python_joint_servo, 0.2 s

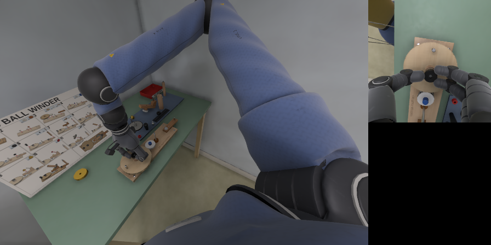R joints 111 18 -104 132 -71 10 167, 494 30 66, -1 1 -100, 80 60 0, 19, tips 0 -22 158, 15 19 160, -15 20 160. Torso joints 589. Base. Camera 129 -40 577, 63 -32 -70, -45 -89 0
arm.servo_j([1.944, 0.307, -1.817, 2.307, -1.231, 0.182, 2.910])
arm.gripper.move(0.019)
arm.move_thumb(0.000, -0.022, 0.158)
arm.move_index(0.015, 0.019, 0.160)
arm.move_middle(-0.015, 0.020, 0.160)
torso.move(0.589)
base.move(0.000, 0.000, 0.000)

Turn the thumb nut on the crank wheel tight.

arm.servo_j([1.945, 0.308, -1.817, 2.307, -1.230, 0.184, 2.867])
arm.gripper.move(0.021)
arm.move_thumb(0.000, -0.024, 0.158)
arm.move_index(0.015, 0.020, 0.160)
arm.move_middle(-0.015, 0.022, 0.161)
